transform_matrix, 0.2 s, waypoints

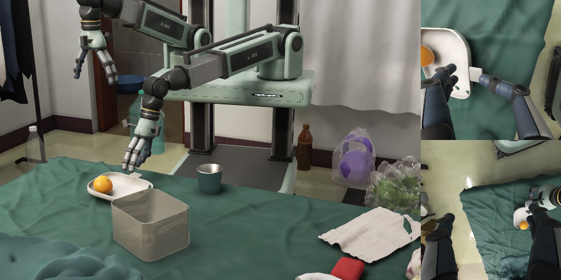R 454 -352 288, 0 0 -100, 26 97 0, 126, tips 0 -75 146, 12 74 147, -12 74 147. L 547 -179 41, 27 -16 -95, -95 10 -29, 40, tips 0 -11 133, 12 -68 147, -12 -68 147. Camera 1955 406 647, -92 -23 -33, -25 97 0
right matrix: -0.966 0.258 0.003 0.454 0.258 0.966 -0.001 -0.352 -0.004 0.000 -1.000 0.288; gripper: 0.126; thumb: 0.000 -0.075 0.146; index: 0.012 0.074 0.147; middle: -0.012 0.074 0.147
left matrix: -0.144 -0.952 0.270 0.547 -0.982 0.104 -0.157 -0.179 0.121 -0.288 -0.950 0.041; gripper: 0.040; thumb: 0.000 -0.011 0.133; index: 0.012 -0.068 0.147; middle: -0.012 -0.068 0.147

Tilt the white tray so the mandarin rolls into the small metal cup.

right matrix: -0.966 0.258 0.003 0.454 0.258 0.966 -0.001 -0.352 -0.003 -0.001 -1.000 0.288
left matrix: -0.144 -0.952 0.271 0.548 -0.982 0.104 -0.157 -0.179 0.121 -0.289 -0.950 0.019; gripper: 0.039
